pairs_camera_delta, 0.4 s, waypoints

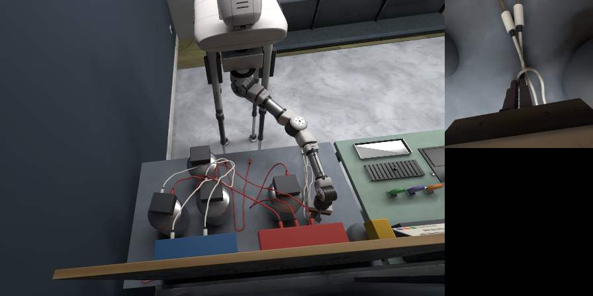R 477 356 1093, 5 67 74, -97 -14 18, 5. Base. Camera 1910, -9 -53 -84

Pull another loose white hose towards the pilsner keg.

position x=-4 y=-99 z=-114 rotation rx=-7.0 ry=+4.4 rz=-2.3 grip=-5 | base forward=+0 left=+0 turn_left=+0.0
